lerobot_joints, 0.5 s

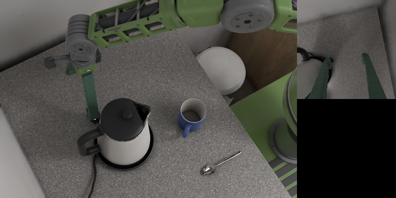R joints -59 70 51 4 54 -28, 456 685 58, 0 11 -99, 100 -9 -1, 140. Torso joints 155. Camera -56 811 1299, 30 -22 -93, -51 -86 4
{"j1.pos": -59.4, "j2.pos": 69.8, "j3.pos": 50.8, "j4.pos": 3.7, "j5.pos": 54.1, "j6.pos": -27.8, "grip.pos": 100, "t1.pos": 155.4}

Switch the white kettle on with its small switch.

{"j1.pos": -58.6, "j2.pos": 66.2, "j3.pos": 41.6, "j4.pos": 3.0, "j5.pos": 66.8, "j6.pos": -27.6, "grip.pos": 100, "t1.pos": 155.6}
